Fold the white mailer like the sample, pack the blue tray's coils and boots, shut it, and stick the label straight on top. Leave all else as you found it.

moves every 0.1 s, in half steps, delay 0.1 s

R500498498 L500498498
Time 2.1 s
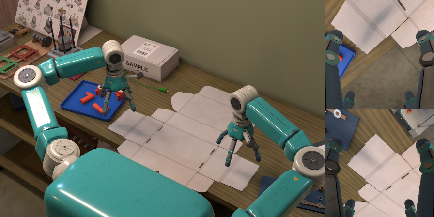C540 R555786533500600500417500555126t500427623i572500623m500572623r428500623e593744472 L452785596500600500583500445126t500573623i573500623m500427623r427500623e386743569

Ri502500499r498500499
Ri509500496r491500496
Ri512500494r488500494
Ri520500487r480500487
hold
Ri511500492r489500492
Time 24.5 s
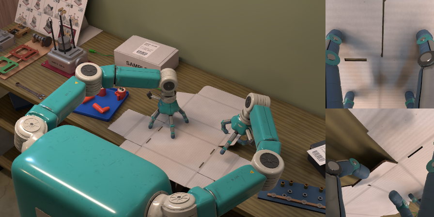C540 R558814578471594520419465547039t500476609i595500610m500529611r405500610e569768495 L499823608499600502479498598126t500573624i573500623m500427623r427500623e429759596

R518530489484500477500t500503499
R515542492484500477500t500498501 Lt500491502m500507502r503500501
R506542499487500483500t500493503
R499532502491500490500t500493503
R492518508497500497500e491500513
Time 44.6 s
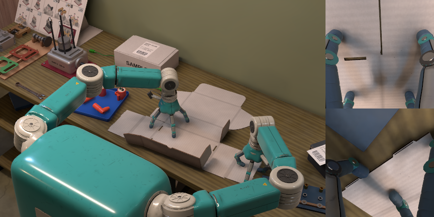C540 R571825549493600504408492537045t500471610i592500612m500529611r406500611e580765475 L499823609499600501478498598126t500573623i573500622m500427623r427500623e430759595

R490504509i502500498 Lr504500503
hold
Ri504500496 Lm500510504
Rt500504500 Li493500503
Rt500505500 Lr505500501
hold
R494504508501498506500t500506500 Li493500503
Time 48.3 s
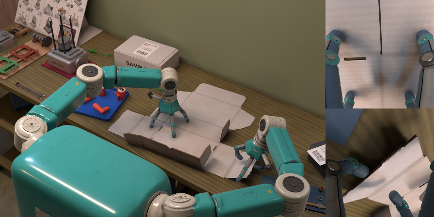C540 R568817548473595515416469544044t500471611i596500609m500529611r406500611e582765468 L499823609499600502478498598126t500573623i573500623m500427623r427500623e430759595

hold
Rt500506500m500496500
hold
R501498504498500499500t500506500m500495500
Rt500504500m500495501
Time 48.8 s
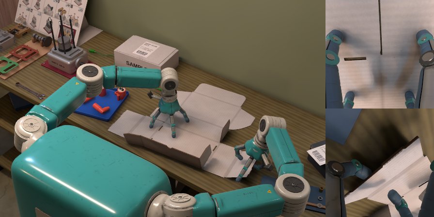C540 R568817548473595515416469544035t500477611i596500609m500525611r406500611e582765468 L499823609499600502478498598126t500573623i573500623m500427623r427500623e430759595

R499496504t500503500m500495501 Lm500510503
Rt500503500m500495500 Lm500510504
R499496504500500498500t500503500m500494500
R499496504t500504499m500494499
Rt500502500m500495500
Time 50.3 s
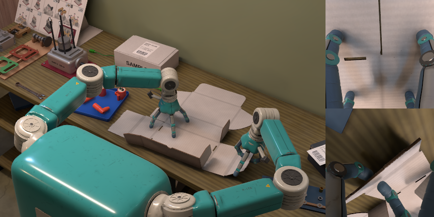C540 R565811549480597511414477546012t500479612i596500609m500504611r406500611e581761471 L499823609499600501478498598126t500573623i573500623m500427623r427500623e430759595

R467454523489500482500t500511494i495500504m500490490r503500502
R463456526487500481500t500509494i495500504m500491491r504500503
R459458527488500478500t500508496i495500504m500492495r504500503
R458462529488500478500i495500504r502500502 Li491500503
R454468530486500479500i494500504
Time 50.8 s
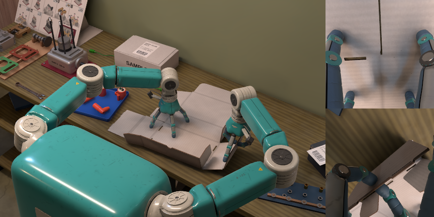C540 R554798555500600501412499547000t500487609i589500614m500500607r415500617e574751486 L499823609499600501478498598126t500573623i573500624m500427623r427500623e430759595

R451474533486500479500t500508496i494500504m500490493r501500500
R449480534486500479500i494500504m500490492
R447486534488500478500t500508495i494500503r502500501 Lm500509504
R447492534489498480500i494500503m500490490r505500503e441480562 Li491500502
R447498534489498482500e437472555
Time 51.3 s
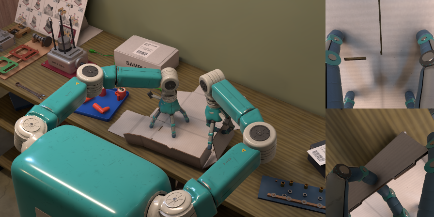C540 R541792563520597489414523546000t500486610i584500618m500499608r417500618e560745504 L499823609499600501478499598126t500573623i573500623m500427624r427500623e430759595

R453502528492500485500i494500503e443476545 L494536500498500500500m500509503
R477506516497500495500e472486519 Li492500503
R504506501501500506500e508498492
R532504486508500515500
R549506475512500522500 Lm500509502
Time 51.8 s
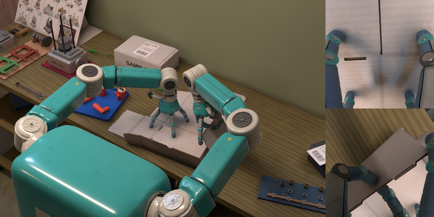C540 R537792565523596487415526545000t500485610i582500618m500499608r418500619e556741506 L499823609499600501478499598126t500573623i573500623m500427624r427500623e430760595

R557508471515500525500
R557512471515500527500
R555518472513500528500
R551522475513500526500 Lm500509503
R541518482512500522500
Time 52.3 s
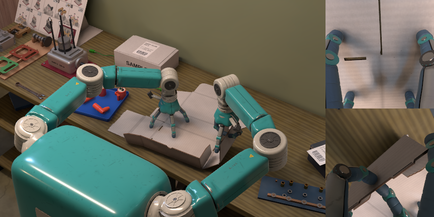C540 R551795557500600500412501547000t500486610i581500619m500499608r421500621e572746489 L499823609499600502478498598126t500573623i573500623m500427623r427500623e430760595

R526512489508500515500
R514506497504500507500i496500502m500490491
Lm500509504
hold
hold
Rt500505497i499500501m500495496
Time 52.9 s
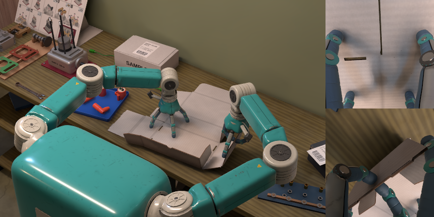C540 R554797555493600504412492547000t500486610i578500620m500498608r421500621e575749483 L499823609499600501478499598126t500573623i573500623m500428623r427500623e430760595

R503502503t500499500i501500500m500499500
Rt500498500m500501500
R504500501500500502500t500497500m500503500
R504500501t500497500m500505500 Li492500504
R506498500t500492501i504500498m500514502r495500497 Lt500493503
R508484498500498502500t500488501i511500494m500519503r490500494
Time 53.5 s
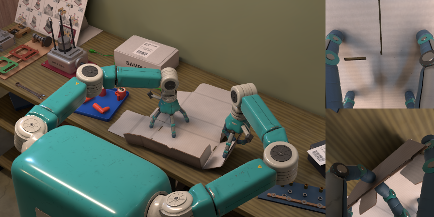C540 R555797555493600504412492547007t500482611i579500620m500502608r421500621e576749483 L499823609499600501478499598126t500573623i573500624m500428623r427500623e430760595

R510470498i511500493m500517503r487500491 Li492500503m500508503
R512458497500492500500t500496500i509500493r489500492e498472492 Lt500494502
R510452498499482496500t500500499r493500494e495470497 Li492500502
R506456500499470494500t500503499i505500496r494500495
R499466504496460493500t500505499r497500497 Lm500508502
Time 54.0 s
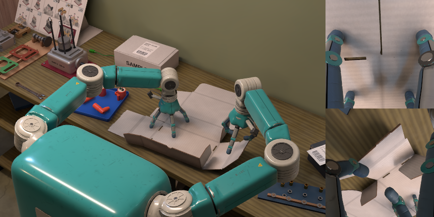C540 R558787553494600504408493538035t500472611i589500615m500520611r407500612e575743482 L499823609499600501478498598126t500573623i573500623m500428623r427500623e430759595

R496472507496454493500t500506500m500501500r497500497
R494474508498454492500
R497480505499464494500i503500497 Lt500495502
R499486504499476496500i503500497 Lm500508503
R499494504500486498500 Li492500503
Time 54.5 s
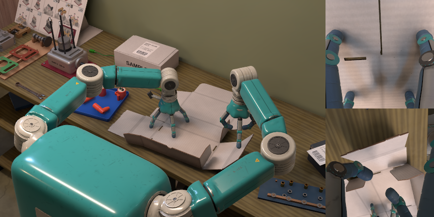C540 R557780554499600500400499502030t500478611i592500612m500521611r404500609e573741485 L499823609499600502478498598126t500573623i573500623m500427623r427500623e430759595

Ri502500498
R501500504i502500498
Ri502500498
Ri507500494
Rt500494505i504500497m500506505r503500503
Rt500478513i495500503m500522513r510500508
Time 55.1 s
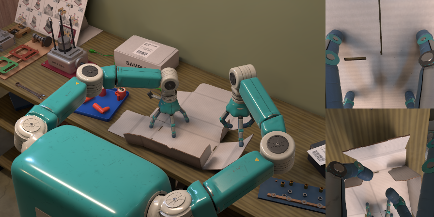C540 R556780554500600500400500498030t500478611i591500613m500522611r404500608e573741485 L499823609499600502478498598126t500573623i573500623m500427623r427500623e430759595

Rt500465513i484500510m500535513r518500512 Lt500496501
Rt500461507i481500511m500540507r520500512
Rt500470499i486500507m500531500 Lm500508504
Rm500518498r508500504
Rt500493498m500508498
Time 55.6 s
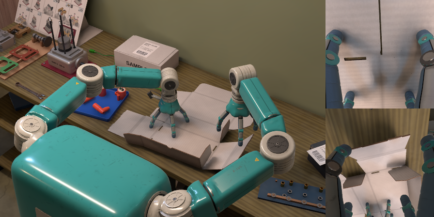C540 R556780554500600500400500498123t500432624i575500622m500568625r425500622e573741485 L499823609499600501478499598126t500573623i573500623m500427623r427500623e430759595

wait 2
L494534500r504500501
L494530500m500507502
L496526499
L497520497t500495502
L502518491498502500500r504500502
L506516484498504500500
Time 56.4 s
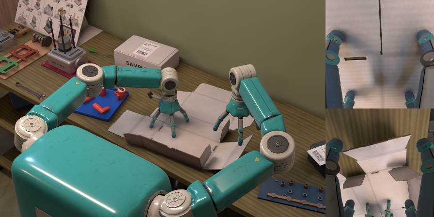C540 R557780554500600500400500498126t500427623i573500623m500573623r427500623e573741485 L500823609499600501478499598126t500573623i572500623m500428624r427500623e430759595

L511516477498506500500t500494503
L515518471
L517518469500504500500m500502500
L519518468500506500500i495500502m500501500r502500501
L519518468500506502500t500494502m500499500
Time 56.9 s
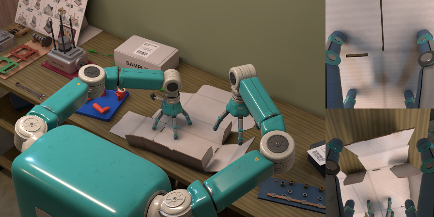C540 R556780554500600500400500498126t500427623i573500623m500573623r427500623e573741485 L503823604499600500482500598126t500573623i571500624m500432624r429500624e432760594

L515518471500506502500i495500502r501500501
L513518476i496500502m500498500
L510518481500504500500i497500501m500497499r501500500
Lm500496499
L503518487t500495502r500500499
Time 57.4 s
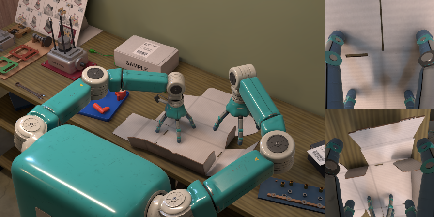C540 R556780554500600500400500498126t500427623i573500623m500573623r427500623e573741485 L506823601499600500485499599126t500573623i571500624m500431624r429500624e435760592

Li497500501m500495499
L501518489t500496501m500496498r499500500
R498498500 Li497500501m500495498
R488500503500496500500 L501512489r499500500
R472502505500490500500 L500502490m500496498
R449506511500482500500 L494486493i497500501m500497498r499500500
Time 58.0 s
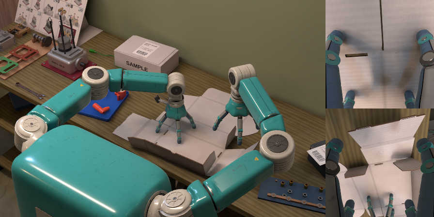C540 R555780555500600500400500496126t500427623i573500623m500573623r427500623e572741486 L506823601499600501485499599126t500573623i572500624m500427623r428500623e435760592

R428512518500476500500 L485466500498500500500r499500500e482476509
R420522526500478500500 L468446510500496498500t500500501i501500499m500501500e464460519
R421536530500482500500 L452436516500494498500t500503499i503500499m500502501
R428550533 L441436519500492498500
R436560534 L434438517500492500500
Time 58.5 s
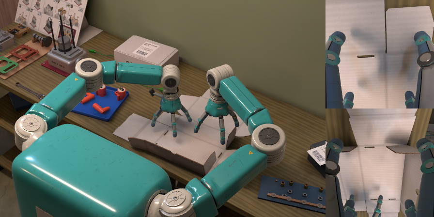C540 R536787561500600500402500478126t500427623i573500623m500573623r427500623e566745498 L498812603500600500482500598126t500571624i571500624m500426622r427500623e424751597

R450564529500500500500e475528539 L427444504500494500500
R464566519e480526528 L423456488
R482568509 L420468470500498500500
R493570504 L419478458
R498568499 L423484455
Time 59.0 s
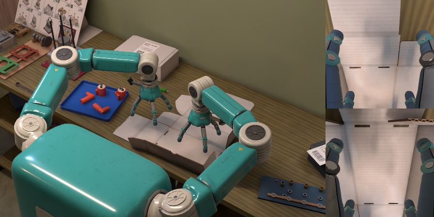C540 R526804567500600499402500478126t500427623i573500623m500573623r427500623e561751504 L480801601501600500478500598126t500572623i573500623m500427623r427500623e407745602

R500564498 L430486458e435480502
R500554498 L447490468e454484499
R500542498 L466492478
R500528500 L485494489
R500524498
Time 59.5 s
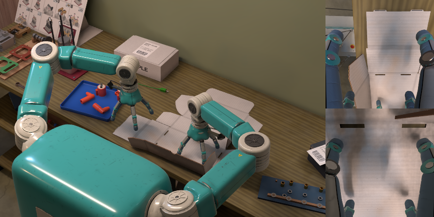C540 R526821567500600500402500478126t500427623i573500623m500573623r427500623e561761505 L464798592501600500477500597126t500572623i573500623m500427623r427500623e392741603

R500516498 L500498498
R500518498
R500520498
R500522498i499500501r501500500
hold
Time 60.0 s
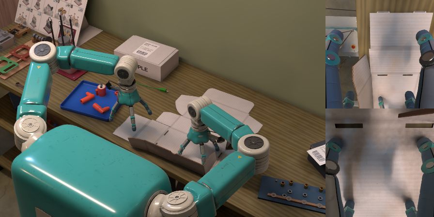C540 R526822568500600501402500478126t500426623i574500623m500574623r427500623e561762505 L463798591500600500478500597126t500572623i573500623m500427623r427500623e392741603

Ri498500501
Rm500498501
Rt500502501
Ri497500501
Rr502500501
Ri497500502 L503498503
hold
Rm500497501 L503500503
Ri496500501
Rt500503501i496500501
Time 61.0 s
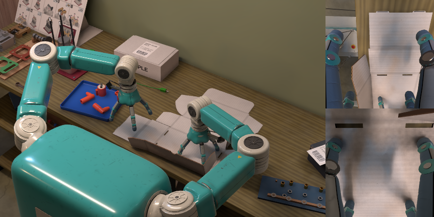C540 R526822568500600500402500478126t500427623i574500623m500574623r427500623e561762505 L464798592500600500478500597126t500572623i573500623m500427623r427500623e392741603

hold
Rm500497502 Li502500499r499500499
Ri495500502 Li508500496r493500496
Rm500496502 Li514500492r485500492
Rt500503502r503500502 Li514500492
Li512500493r486500491
